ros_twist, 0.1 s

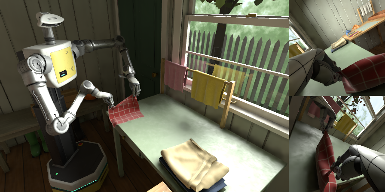R 438 15 916, 25 4 -97, 95 17 26, 0, tips 20 57 130, 29 59 137, 5 41 130, -11 46 128. L 582 176 946, 15 -26 -95, -73 62 -28, 0, tips 18 -46 135, 27 -54 136, 6 -52 135, -11 -51 132. Base. Camera 977 -1031 1598, -22 86 -46, 97 24 -2

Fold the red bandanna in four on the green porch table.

right_twist: {linear: {x: -0.039, y: 0.031, z: -0.047}, angular: {x: 0.00, y: 0.00, z: 0.00}}
right_gripper: {position: 0.000}
right_thumb: {thumb_x: 0.000, thumb_y: 0.000, thumb_z: 0.000}
right_index: {index_x: 0.000, index_y: 0.000, index_z: 0.000}
right_middle: {middle_x: 0.000, middle_y: 0.000, middle_z: 0.000}
right_ring: {ring_x: 0.000, ring_y: 0.000, ring_z: 0.000}
left_twist: {linear: {x: -0.044, y: 0.030, z: -0.049}, angular: {x: 0.00, y: -0.13, z: 0.02}}
left_gripper: {position: 0.000}
left_thumb: {thumb_x: 0.000, thumb_y: 0.000, thumb_z: 0.000}
left_index: {index_x: 0.000, index_y: 0.000, index_z: 0.000}
left_middle: {middle_x: 0.000, middle_y: 0.000, middle_z: 0.000}
left_ring: {ring_x: 0.000, ring_y: 0.000, ring_z: 0.000}
cmd_vel: {linear: {x: 0.000, y: 0.000}, angular: {z: 0.00}}
